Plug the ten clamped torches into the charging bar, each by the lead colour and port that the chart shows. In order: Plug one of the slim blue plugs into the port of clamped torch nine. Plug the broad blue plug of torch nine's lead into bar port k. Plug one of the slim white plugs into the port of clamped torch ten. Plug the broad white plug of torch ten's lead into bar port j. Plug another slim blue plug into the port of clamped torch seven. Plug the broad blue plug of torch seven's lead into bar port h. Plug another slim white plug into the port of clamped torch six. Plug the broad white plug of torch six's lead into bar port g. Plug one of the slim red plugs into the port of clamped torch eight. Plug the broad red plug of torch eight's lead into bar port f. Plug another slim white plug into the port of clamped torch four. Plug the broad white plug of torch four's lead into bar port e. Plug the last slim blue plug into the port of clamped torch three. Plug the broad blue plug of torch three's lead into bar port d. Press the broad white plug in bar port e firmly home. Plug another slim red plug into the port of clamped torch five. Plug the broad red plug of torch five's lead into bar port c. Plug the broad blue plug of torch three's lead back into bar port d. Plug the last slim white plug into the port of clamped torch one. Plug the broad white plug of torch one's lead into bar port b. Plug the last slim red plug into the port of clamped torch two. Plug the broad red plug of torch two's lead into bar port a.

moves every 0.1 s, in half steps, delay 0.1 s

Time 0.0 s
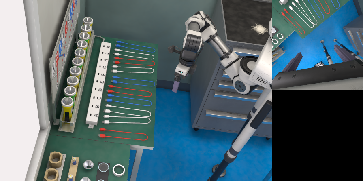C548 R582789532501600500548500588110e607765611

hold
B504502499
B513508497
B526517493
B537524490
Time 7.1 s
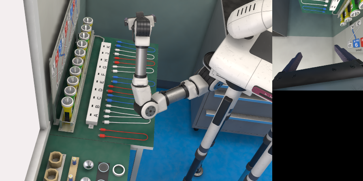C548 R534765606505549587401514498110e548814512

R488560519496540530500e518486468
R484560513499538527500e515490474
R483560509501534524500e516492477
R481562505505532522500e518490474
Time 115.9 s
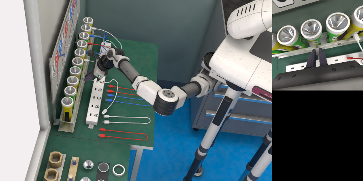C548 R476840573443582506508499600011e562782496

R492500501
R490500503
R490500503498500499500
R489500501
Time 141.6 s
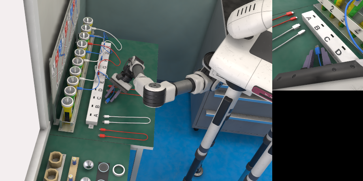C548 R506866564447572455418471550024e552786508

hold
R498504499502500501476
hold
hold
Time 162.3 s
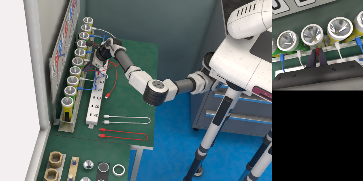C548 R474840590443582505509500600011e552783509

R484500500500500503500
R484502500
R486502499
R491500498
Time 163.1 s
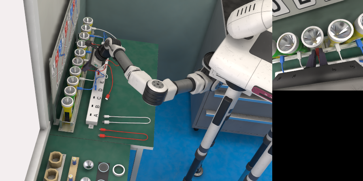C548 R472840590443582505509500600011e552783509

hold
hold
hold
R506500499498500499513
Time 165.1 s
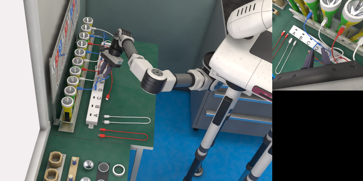C548 R498841580466585460429504570024e549775519

R535572484484444513500e473516557
R517576491489462511500e476520550
R508562496491478508503e481524534
R503542500495488503500e489512524
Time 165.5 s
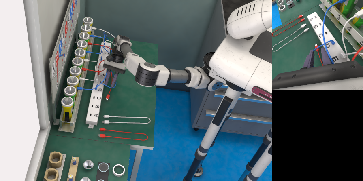C548 R506855576480576438405501532024e543779531

R500518500499496502503
R500504500500500500503
R501500498501500498503
R500500500501500498497
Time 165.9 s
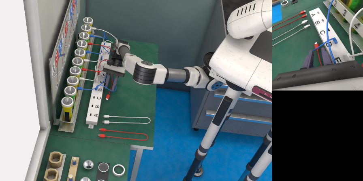C548 R507861576481574435404500528027e541780534

R502500501
hold
hold
hold
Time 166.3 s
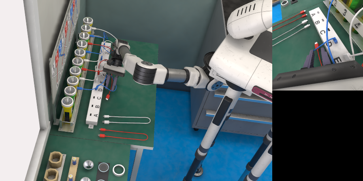C548 R507861576482574436404500528023e541780534

hold
hold
hold
R500500500500500500503
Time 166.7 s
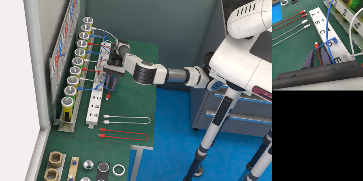C548 R507861576482574436404500528023e541780534

hold
hold
R497510488500498500497
R496520476500496500500
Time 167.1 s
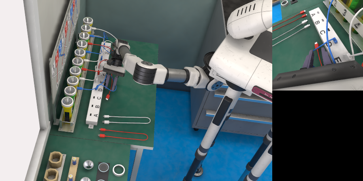C548 R507861576481574436404500528026e541781533

R495524473503496500500
R496522479
R498520483500498500500
R498518486
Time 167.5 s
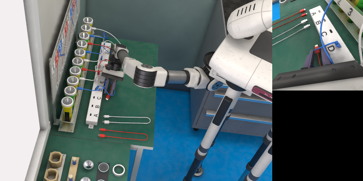C548 R506865571483575436403500526023e542783530

R499512492500500500500
hold
hold
R499500502500500500490
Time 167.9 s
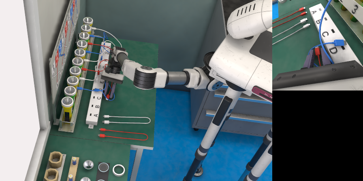C548 R506868569483575436403500525023e542783530

R499500502500500500490
R500500500500500500490
R500498500500500500490
R500498500500500500491
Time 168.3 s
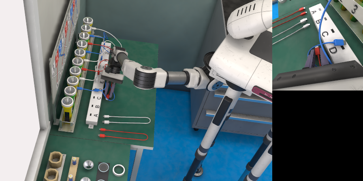C548 R506868570483575436403500525017e542783530

R500500500500500500492
R500500500500500500492
hold
R500498500
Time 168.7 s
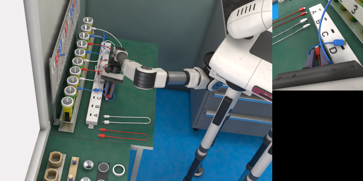C548 R506867570483575436403500525017e542783530

R499484502
R500468503
R502462504
R503468505
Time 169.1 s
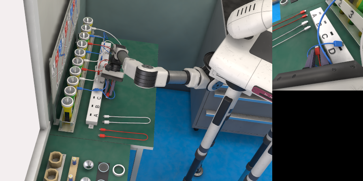C548 R506862570483575436403500525017e543780530

R500482503
R500494500
hold
hold
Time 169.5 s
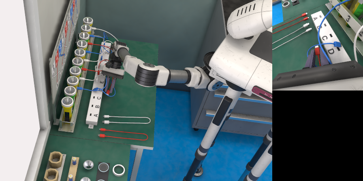C548 R506859570483575436403500525017e543779530

R500480500507496508500
R500456500516490518500
R499438494531482529500
R499434492542474538500
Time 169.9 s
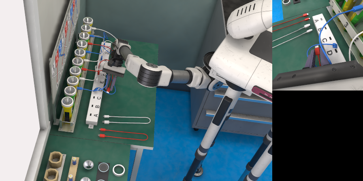C548 R506853570479579442403489520017e545775526

R497448488553466546500e560492402
R497470485561462548500e561544380
R498486480568458546500e569568376
R496492479572456541500e579574387
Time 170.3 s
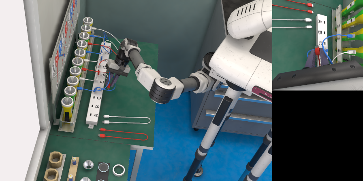C548 R505843568462588470412456482017e558775505

R492496481574458535500
R485500480576460532500
R465508483576462527500
R446516485572466519500
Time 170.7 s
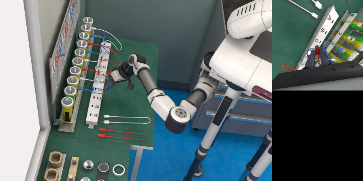C548 R503842563444583505438462432017e576793483

R437528489561472513500
R441538494551478510500
R460542499538486507500
R480540502526492505500
